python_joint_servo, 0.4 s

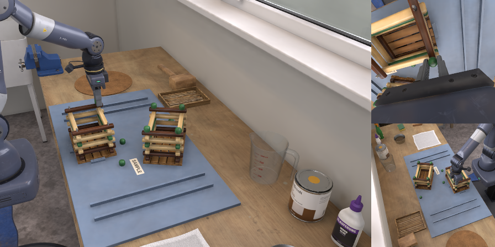R joints -21 22 97 0 61 20, 432 139 146, 1 1 -100, 0 100 1, 22. Torso joints 531. Base. Camera 237 -1071 794, 36 77 -53, 91 -41 2
arm.servo_j([-0.359, 0.376, 1.685, 0.005, 1.066, 0.356])
arm.gripper.move(0.022)
torso.move(0.531)
base.move(0.000, 0.000, 0.000)

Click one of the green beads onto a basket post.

arm.servo_j([-0.360, 0.384, 1.695, 0.005, 1.052, 0.357])
arm.gripper.move(0.000)
